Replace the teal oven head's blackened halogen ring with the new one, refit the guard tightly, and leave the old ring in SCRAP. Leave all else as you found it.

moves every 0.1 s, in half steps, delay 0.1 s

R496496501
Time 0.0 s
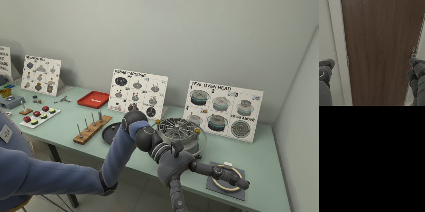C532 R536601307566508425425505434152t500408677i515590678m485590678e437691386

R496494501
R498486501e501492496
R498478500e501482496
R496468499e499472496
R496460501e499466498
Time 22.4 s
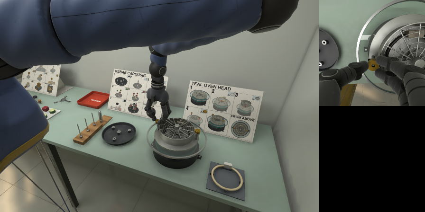C532 R500634438500600500596500472012t500482676i515517677m485517677e554501358

R497502495500412502500
R499502496500426502500e504532482
R499502496500452500500
R499502498500478500500e506526483
R499502498500494500500
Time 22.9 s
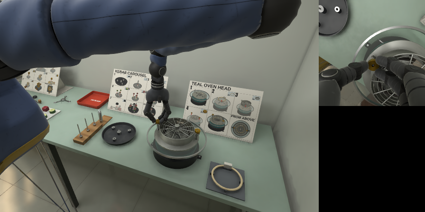C532 R500634438500600500597500526013t500482676i515517677m485517677e554504356

Rt500508498m500496499
hold
R496496499
hold
R498500500t500506498i500497500
Rt500504499i500499500m500497499
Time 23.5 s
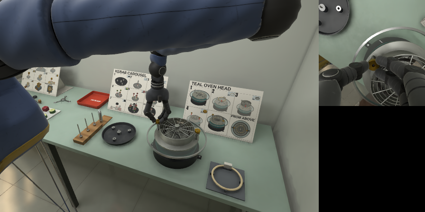C532 R500633438500600499596500527012t500482676i515517677m485517677e554505356

R496496499
hold
hold
Ri500498499
hold
Ri500498500
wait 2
R498500500500508500500
R500504500502518499500t500501500i500499500m500499500
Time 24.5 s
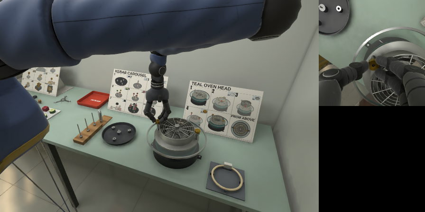C532 R500633438500600499597500526011t500483677i515517677m485517677e554505356

R498502500502538499500t500499500i500501500m500501500
R498500500500558500500t500498500i500503500m500502500
R498498500500578500500t500497500i500505500m500503500e499504496
R498494500500592498500t500496500i500505500m500504500
R498492500500596498500t500494499i500507500m500506500
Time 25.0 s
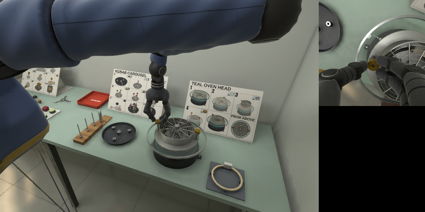C532 R500633438500600500597500476018t500479677i515520677m485520678e555506355

R498494500500596500500i500503500m500503500e502504490
R498498500500596500500t500497500i500502501
R498498500500596500500
R498498500498596500500e501508494
R499498498498598500500
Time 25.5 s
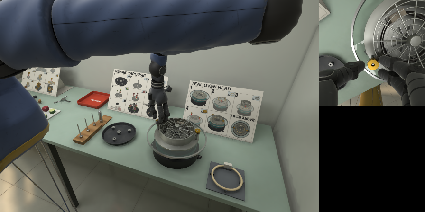C532 R500633438500600500541500409027t500474677i515524678m485524678e555507354

R498496500500598498500e502502492
R499496498500596498500
R498496500500596500500
R499498498500596500500
R499498498500598500500e500504492
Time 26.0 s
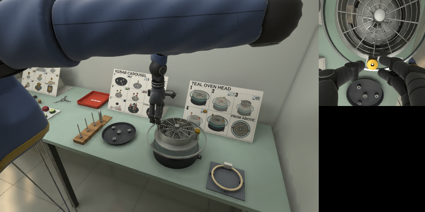C532 R501633438500600500454500411027t500474677i515524678m485524678e555509353

R499498498498596500500
R498496500498596500500
R496496499500598498500e502504490
R497498497500598498500
R497498497500596500500
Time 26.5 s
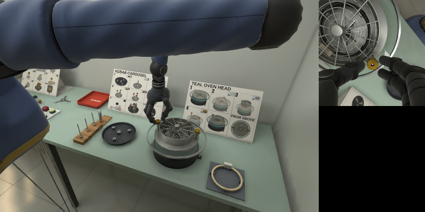C532 R501633438500600500404500472027t500474677i515524678m485524678e555509353

R497498497500596500500e499508494
R499496498500596500500
R497496497500598500500
R495498495498598500500e501502496
R497498497498596500500
